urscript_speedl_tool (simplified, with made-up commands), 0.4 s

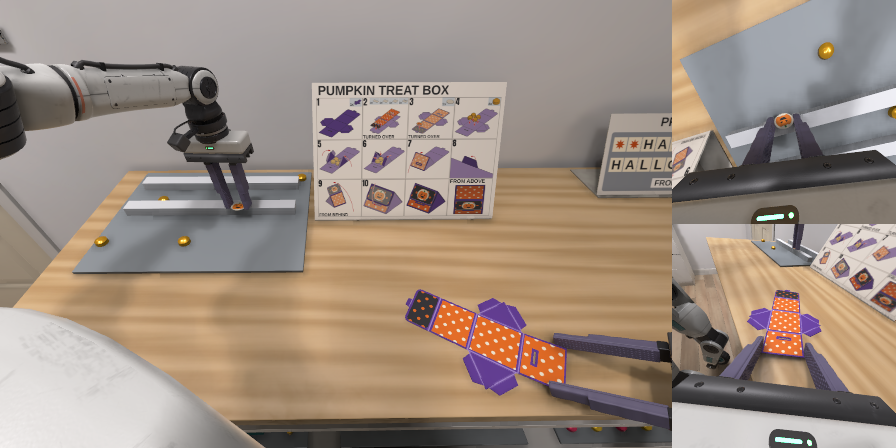R 345 480 201, -73 53 44, 51 0 86, 75. L -227 452 558, 8 100 -1, -98 8 17, 35. Base. Head 31 43. Camera 498, 0 68 73, 100 0 0

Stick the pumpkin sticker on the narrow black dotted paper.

right: speedl(in_tool([0.000, 0.000, 0.000, 0.00, 0.00, 0.00]), a=5)
right: rq_move(115)
left: speedl(in_tool([0.000, -0.007, -0.060, -0.19, 0.00, 0.00]), a=5)
left: rq_move(190)
set_base([0.000, 0.000, 0.000])
set_head([0.00, 0.00])
